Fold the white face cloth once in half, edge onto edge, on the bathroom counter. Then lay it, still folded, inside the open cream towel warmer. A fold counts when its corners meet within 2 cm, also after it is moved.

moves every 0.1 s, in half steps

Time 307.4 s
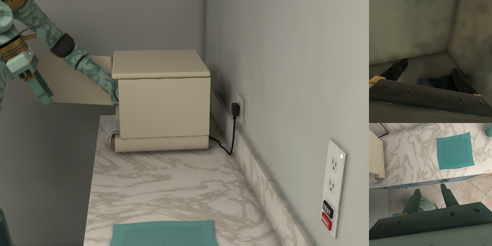C520 R417584534546588510521500402051e340509481 L493646670591540492481524405109e383582696

L491508486
L490508485
R497502503 L490508485
L491508489
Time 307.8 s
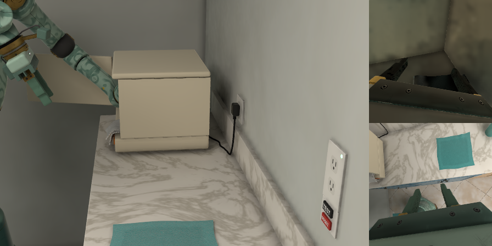C520 R417584534546588510521500402051e340509481 L492646667591540492481524405109e383583696

L494508492
hold
hold
L493508501
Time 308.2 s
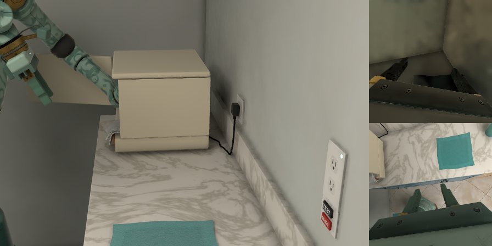C520 R417584534546588510521500402051e340509481 L492646666591540492481525405109e383583696

hold
hold
L488490505498500501500
L478480505496498501483
L458482506489494496500
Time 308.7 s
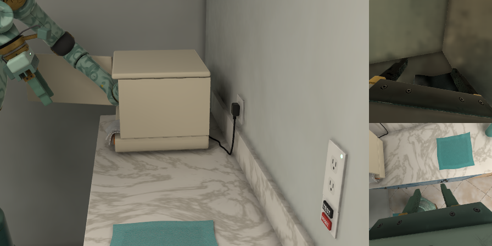C520 R418584534546588510521500402051e340509481 L490643666591541492482523404102e382581698

L437490503482490494471
L425496497479488494500
L421502493479486494481
L421506490479484494500
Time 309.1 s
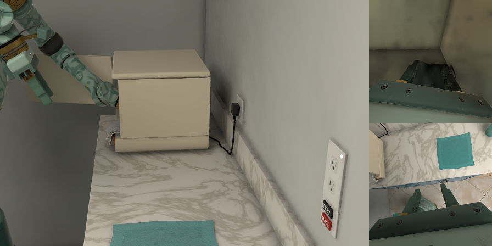C520 R417584534546588510521500402051e341509481 L476642665593536495491510401054e369583701

L426506491482486494500
L453504497489492496500
L482504500
hold
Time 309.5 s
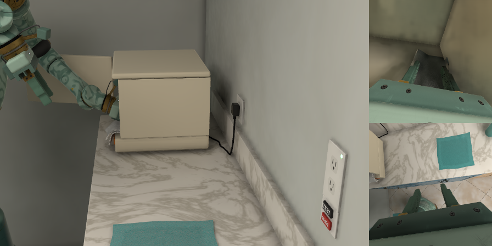C520 R417584534546588510521500402051e341509481 L466642664594534498497501400054e359586700

hold
hold
hold
L509492524499490496461
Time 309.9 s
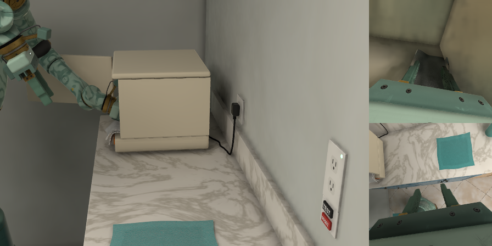C520 R417584534546588510521500402051e341509481 L466642664594534498497501400054e359586700

L523486543496482493460
L534490544497484497461
L542498541498486501500
L546506534499490506500
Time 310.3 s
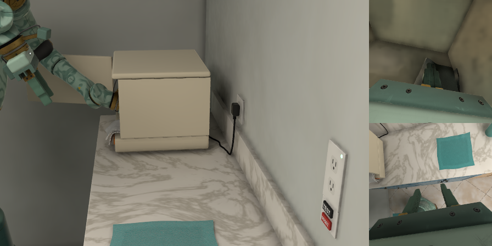C520 R417584534546588510521500402051e341509481 L473640671595531507508500400000e363587698

L542510525499494508500
L526506515
L505502506500498503500
hold
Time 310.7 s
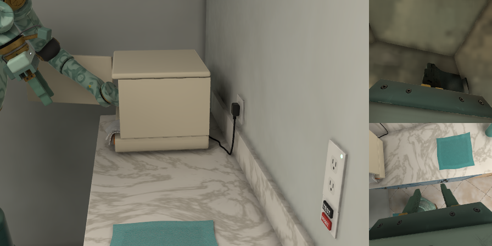C520 R418584534546588510521500402051e341509481 L481641676593535511512500401000e368587698

hold
L496504501
L497508500500502503500
L497514500499502508500
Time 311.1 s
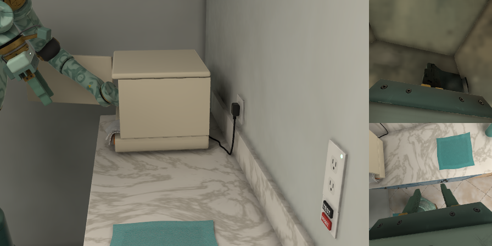C520 R417584534546588510521500402051e341509481 L480642676593536511512500401000e369586698

L499516498499500508500
L497516497499500508500
L497516497499500508500
L497516500499500508500
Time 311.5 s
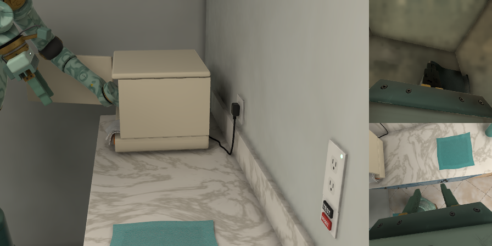C520 R417584534546588510521500402051e341509481 L481645675590542510511500401000e371585698

L498514501499500508500
L496514501498500507500
L496512501499500506500
L496508501499500506500
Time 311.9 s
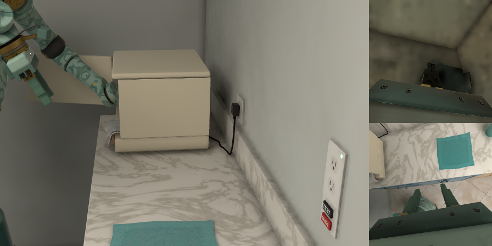C520 R417584534546588510521500402051e341509481 L481647675588547510511500401000e373584698

L497506503
hold
hold
hold
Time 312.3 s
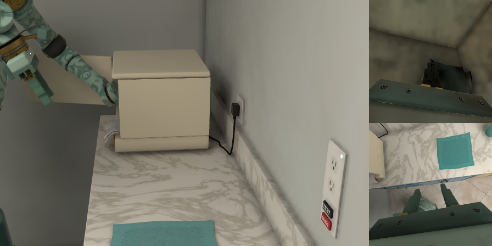C520 R417584534546588510521500402051e341509481 L481648675587548510511500401000e374584699

hold
hold
hold
hold
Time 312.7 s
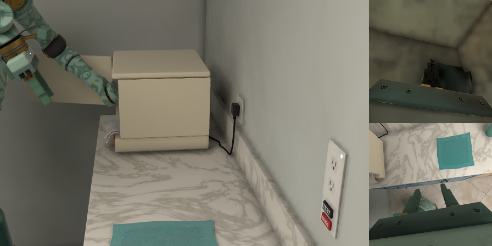C520 R417584534546588510521500402051e341509481 L481648675587548510511500401000e374584699

hold
hold
hold
hold
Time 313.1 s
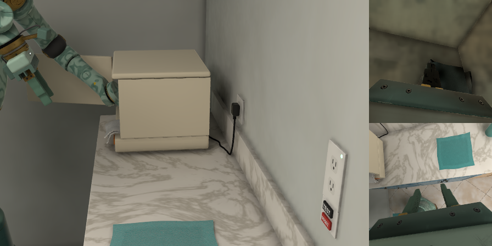C520 R417584534546588510521500402051e341509481 L481648675587548510511500401000e374584699

hold
L500504503
L503504503
L508502506
L512500508
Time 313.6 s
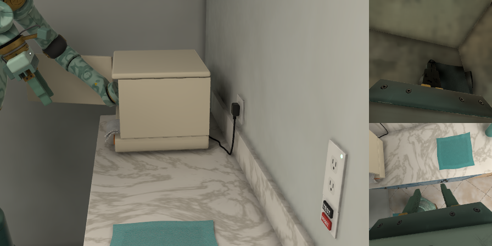C520 R417584534546588510521500402051e341509481 L482648675587548510511500401000e375584698

L516502510
L516504510
L516502510
L515502511
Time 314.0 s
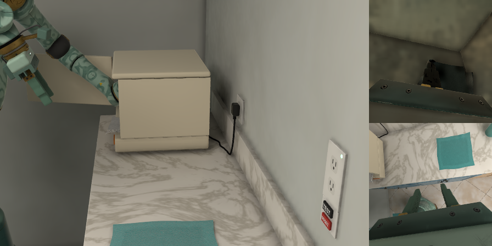C520 R417584534546588510521500402051e341509481 L487648677587548510511500401000e378584697

L515502511
L513502510
hold
hold
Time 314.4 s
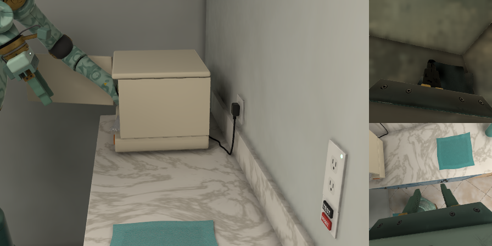C520 R417584534546588510521500402051e341509481 L490648678587548510511500401000e381584696

hold
hold
L494504505500498500500
L493504511500496500500
L488502517500492500500
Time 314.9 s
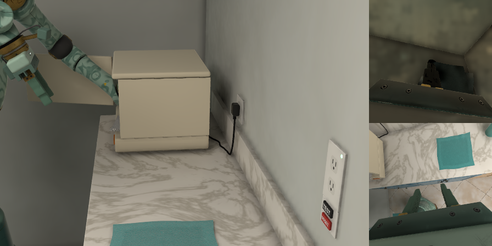C520 R417584534546588510521500402051e341509481 L490648679587548511512500401000e381584696

L485502523500488500500
L486502524500488500500
L486502524500488500500
L484504524500488500500
